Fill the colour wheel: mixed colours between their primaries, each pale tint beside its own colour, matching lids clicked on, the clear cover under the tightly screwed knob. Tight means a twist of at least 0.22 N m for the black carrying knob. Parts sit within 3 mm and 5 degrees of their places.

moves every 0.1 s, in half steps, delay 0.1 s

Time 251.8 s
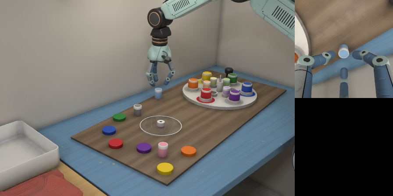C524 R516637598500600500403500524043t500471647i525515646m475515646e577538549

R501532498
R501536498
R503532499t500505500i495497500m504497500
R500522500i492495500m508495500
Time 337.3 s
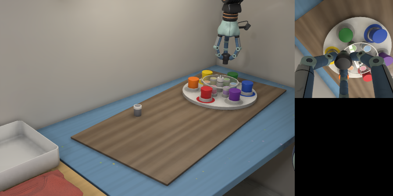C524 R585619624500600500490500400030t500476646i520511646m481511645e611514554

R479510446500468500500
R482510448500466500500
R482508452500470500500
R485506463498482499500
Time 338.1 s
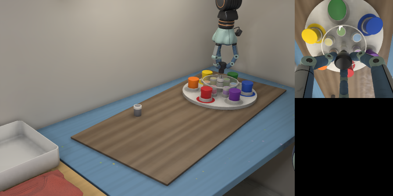C524 R579622607500600500521500402030t500476646i520511646m481511645e609509544

hold
R500504500500498500500
R500508500500492500500
R500510500500492500500i483488491m516488491
R500512500
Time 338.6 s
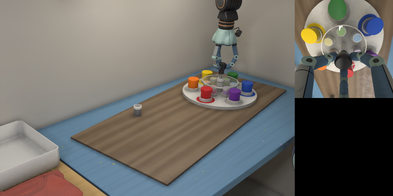C524 R579623607500600500523500403030t500476646i520511646m481511645e609509545

R500512500500498500500
R500510500
R500510500
R500508500
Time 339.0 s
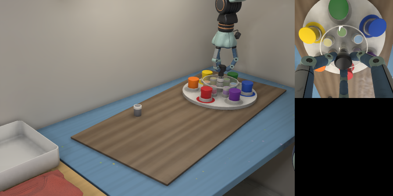C524 R579625607500600500525500403030t500476646i520511646m481511645e609510546

hold
hold
R499502502500544500500t500517493i483487490
R499502502500588500500
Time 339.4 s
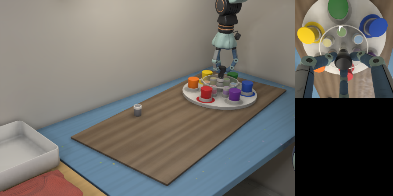C524 R579626607500600500525500403030t500476646i520511646m481511646e608510546

R499502502500602500500
R499502502500604500500
R500502500499606502500
R500500500499606502500
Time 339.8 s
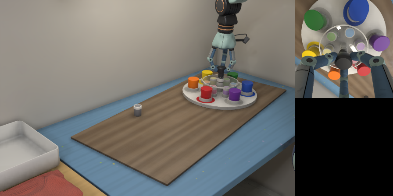C524 R579626607500600500456500410030t500476646i520511646m481512646e608510546

R499502502498606499500
R499502502498604499500t500516493i483487491m515487491
R500500500499604502500
R500502500499604502500
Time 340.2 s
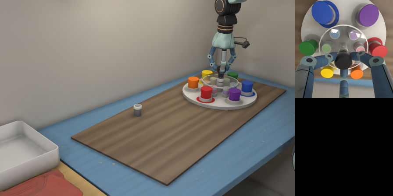C524 R579626607501600500405501469030t500476646i520511646m481511646e608510546

R500502500500604500500
R500502500500604500500
R500502500499604502500
R500502500499602502500
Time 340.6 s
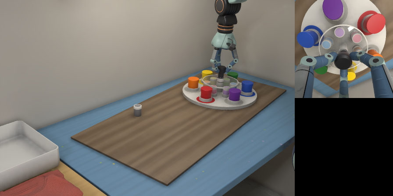C524 R579626607500600501411500546030t500476646i520511646m481511646e608510546

R500502500499604502500
R497502501499604502500
R497502501500604500500
R498502499500604500500
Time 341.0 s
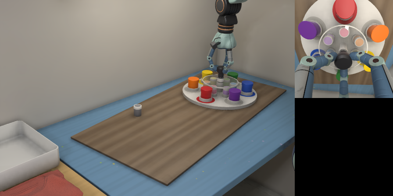C524 R579626607500600500469500595030t500476646i520511646m481511646e608510546

R498502499499604502500
R500502500499602502500
R499502502500604500500
R497502501500606500500
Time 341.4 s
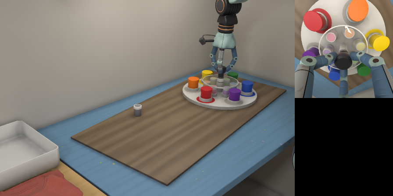C524 R579626607500600500545500589030t500476646i520511646m480511646e608510546

R497502501500604500500
R497502501500602500500m515486492
R497502501500604500500
R497502501500606500500
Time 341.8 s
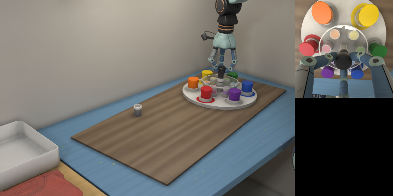C524 R579627607500600500595500531030t500476646i520511646m480511646e608510547

R497502501500602500500
R497502501502602501500t500512495i488490494m511490494
R497502501502604501500t500504498i496497498m504496498
R497502501500596500500t500499500i501500500m499500500
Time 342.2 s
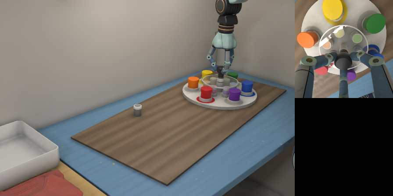C524 R579627607500600500588500453030t500476646i520511646m480511646e608510546

R499502502500558500500t500497500i502501500m497501500
R499502502500520500500t500495500i504502500m495502500
Rt500494500i506503500m494503500
Rt500496500i505503500m495503500
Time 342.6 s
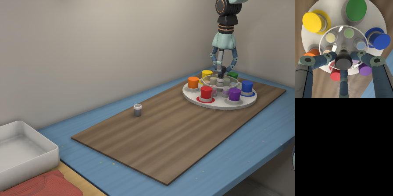C524 R579627607500600500558500419037t500473646i522513646m477513646e608510546

R500500500500492500500m497502500
R500500500500456500500m499501500
R500500500500418500500
R500500500500400500500
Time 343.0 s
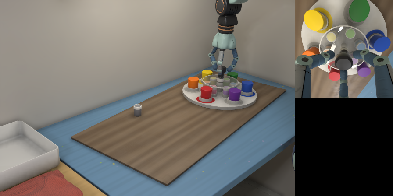C524 R579627607500600500569500428046t500469646i527515646m473516646e608510546

R500498500500396500500
R500498500502396501500
R500500500502398501500
R500500500500396500500
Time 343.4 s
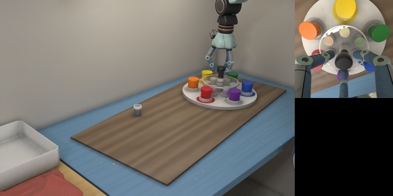C524 R579627607500600500600500497047t500469646i527516646m473516646e608510546

R500500500500396500500
R499500502500396500500
R500500500501398498500
R500500500502396501500
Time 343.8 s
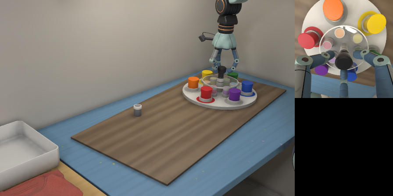C524 R579627607500600500573500569047t500469646i527516646m473516646e608510546

R500500500502396501500
R500500500500396500500
R500500500501396498500
R500500500501396498500
